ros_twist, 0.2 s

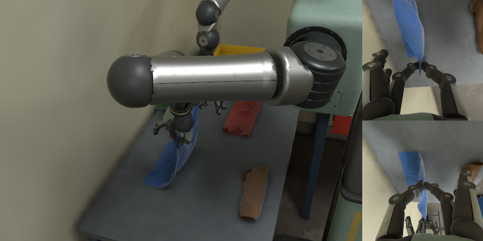R 434 -101 223, 10 22 -97, -99 0 -10, 0, tips 0 -8 146, 23 84 143, 0 7 148, -23 78 145. L 434 105 223, 17 -18 -97, -92 34 -22, 0, tips 0 5 144, 23 -78 145, 0 -8 149, -23 -78 145. Base. Camera 60 932 998, 32 -73 -61, -94 -35 -7

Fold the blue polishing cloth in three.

right_twist: {linear: {x: -0.095, y: 0.000, z: -0.082}, angular: {x: 0.00, y: 0.00, z: 0.00}}
right_gripper: {position: 0.000}
right_thumb: {thumb_x: 0.000, thumb_y: 0.000, thumb_z: 0.000}
right_index: {index_x: 0.000, index_y: 0.000, index_z: 0.000}
right_middle: {middle_x: 0.000, middle_y: 0.000, middle_z: 0.000}
right_ring: {ring_x: 0.000, ring_y: 0.000, ring_z: 0.000}
left_twist: {linear: {x: -0.100, y: 0.003, z: -0.077}, angular: {x: 0.00, y: 0.00, z: 0.00}}
left_gripper: {position: 0.000}
left_thumb: {thumb_x: 0.000, thumb_y: 0.000, thumb_z: 0.000}
left_index: {index_x: 0.000, index_y: 0.000, index_z: 0.000}
left_middle: {middle_x: 0.000, middle_y: 0.000, middle_z: 0.000}
left_ring: {ring_x: 0.000, ring_y: 0.000, ring_z: 0.000}
cmd_vel: {linear: {x: 0.000, y: 0.000}, angular: {z: 0.00}}
